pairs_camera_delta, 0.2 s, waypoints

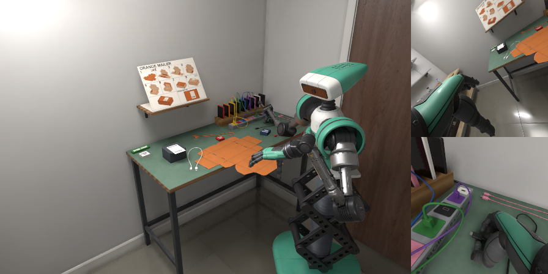R 508 -114 2392, -20 70 69, 82 -27 50, 13, tips 18 27 106, 18 67 107, 6 44 74, -10 40 66, -22 39 60. L 250 133 1206, -19 82 54, 83 43 -37, 96, tips 15 12 123, 21 -106 124, 4 -106 125, -13 -107 122, -28 -104 102. Base. Camera 1763, -4 -91 -42

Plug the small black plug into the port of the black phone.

R: position x=+0 y=+3 z=+1 rotation rx=-0.2 ry=+0.0 rz=+0.0 grip=-6 thumb thumb_x=+0 thumb_y=+5 thumb_z=-2 index index_x=+1 index_y=-5 index_z=-2 middle middle_x=+0 middle_y=+0 middle_z=-2 ring ring_x=+0 ring_y=+0 ring_z=-2 little little_x=+1 little_y=+0 little_z=-2 | L: position x=+0 y=-1 z=+1 | base forward=+0 left=+0 turn_left=+0.0
